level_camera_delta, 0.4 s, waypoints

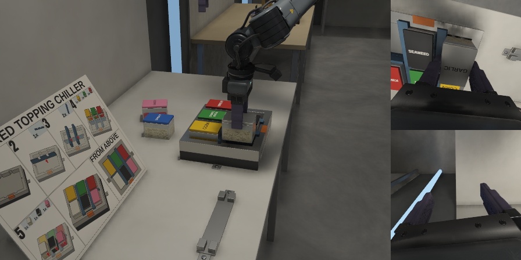R 27 298 1653, 0 100 0, -14 0 -99, 94. L 108 469 948, 0 100 1, -29 1 -96, 56. Base. Camera 594, -1 47 88, 100 2 0

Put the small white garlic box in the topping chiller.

R500500500 L500533499500500500490 B500500500
